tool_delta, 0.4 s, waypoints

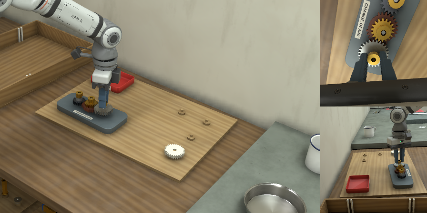R -94 865 1345, 0 100 0, 15 0 99, 21. Base. Camera 948, 5 54 84, 100 -9 0

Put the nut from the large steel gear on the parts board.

R499500499500500396489 B500500500
